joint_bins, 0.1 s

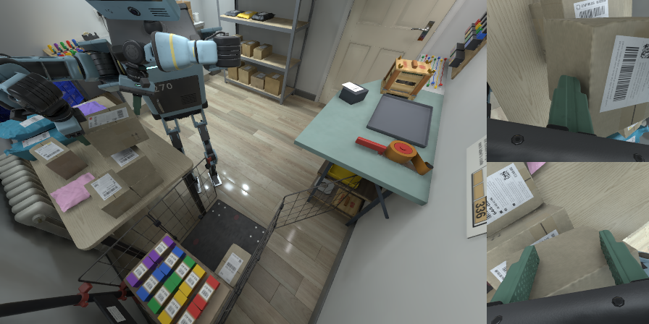R joints 145 60 -115 110 116 -111 123, 372 -357 1085, -38 -16 -91, -89 -22 41, 66. L joints 127 -1 -83 111 -95 72 -61, 320 -166 1096, 19 -43 -88, 1 -90 44, 0. Torso joints 445. Base. Camera 1038 0 1490, -59 24 -77, 39 92 -2

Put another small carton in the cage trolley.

128 127 128 127 128 128 128 152 128 129 128 128 128 128 128 1 128 129 129 128
